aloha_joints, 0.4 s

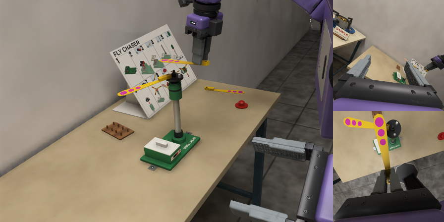R joints 124 15 82 95 80 107 68, 439 25 348, 15 -1 -99, -40 -91 -5, 14. L joints 158 19 -92 137 143 -148 106, 250 484 349, 97 -22 -7, -17 -89 43, 94. Torso joints 731. Base. Camera 220 872 670, 32 -82 -48, -94 -32 -8
[2.762, 0.326, -1.614, 2.399, 2.502, -2.585, 1.847, 1.00, 2.161, 0.268, 1.439, 1.664, 1.391, 1.865, 1.182, 0.15, 0.731, 0.000, 0.000, 0.000]

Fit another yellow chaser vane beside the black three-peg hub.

[2.762, 0.326, -1.614, 2.398, 2.501, -2.585, 1.847, 1.00, 2.135, 0.164, 1.238, 1.277, 1.319, 1.996, 1.337, 0.00, 0.731, 0.000, 0.000, 0.000]
